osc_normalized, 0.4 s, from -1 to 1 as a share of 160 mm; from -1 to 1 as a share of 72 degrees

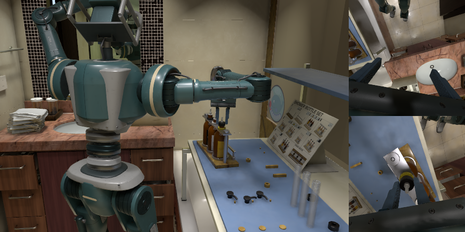R 438 -311 1063, 0 0 -100, -34 94 0, 30. L 347 231 1414, 0 0 -100, 0 100 0, 110. Base. Camera -816 -667 1462, 87 41 -28, 43 -90 0

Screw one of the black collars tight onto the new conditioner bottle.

[0.000, 0.001, -0.032, 0.000, 0.007, -0.083, 0.61, 0.000, 0.000, 0.000, 0.000, 0.000, 0.000, -1.00, 0.000, 0.000, 0.000]
